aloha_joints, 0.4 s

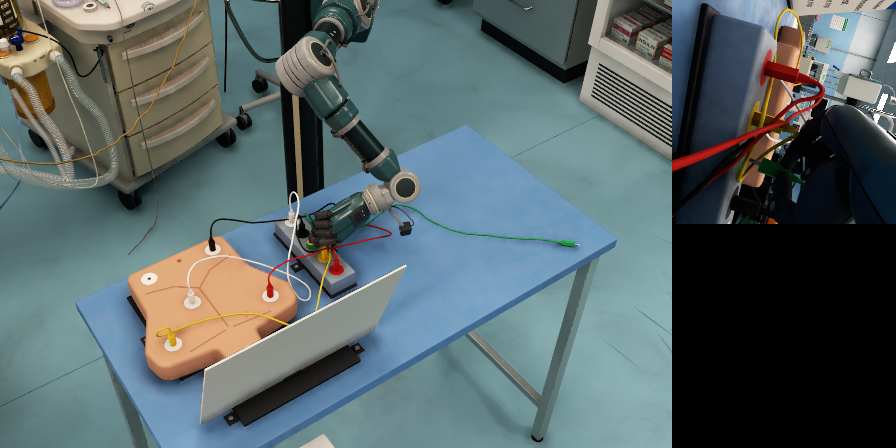R joints 28 105 -73 92 -121 104 -104, 70 -670 85, -89 12 -44, -17 -98 6, 0, tips 18 37 105, 18 58 110, 6 45 62, -10 43 56, -22 42 51. Torso joints 682. Base. Camera 369 -1923 1340, -14 71 -69, 98 18 -1
[0.483, 1.830, -1.269, 1.610, -2.110, 1.823, -1.820, 0.00, 0.018, 0.037, 0.105, 0.018, 0.058, 0.110, 0.006, 0.045, 0.062, -0.010, 0.043, 0.056, -0.022, 0.042, 0.051, 0.682, 0.000, 0.000, 0.000]

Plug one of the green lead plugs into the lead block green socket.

[0.478, 1.842, -1.285, 1.625, -2.103, 1.807, -1.808, 0.00, 0.021, 0.059, 0.090, 0.024, 0.033, 0.090, 0.006, 0.045, 0.062, -0.010, 0.043, 0.056, -0.021, 0.041, 0.051, 0.682, 0.000, 0.000, 0.000]
